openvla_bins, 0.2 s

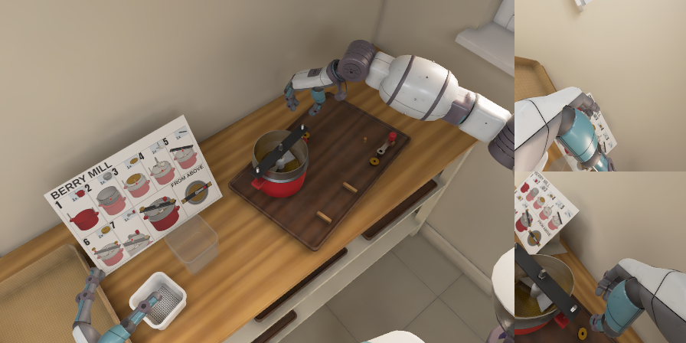R 142 -198 1282, -2 53 85, -89 -39 23, 38, tips 21 28 153, 33 87 154, 9 87 155. L -265 231 821, 37 -81 46, 92 23 -33, 119, tips 21 13 152, 30 -130 154, 6 -130 154. Base. Camera 1146, -2 -57 -82

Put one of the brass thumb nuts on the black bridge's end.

135 139 162 124 128 121 83 128 128 128 128 128 128 128 128 128 128 128 128 128 128 128 255 128 128 128 128 128 128 128 128 128 128 128 128
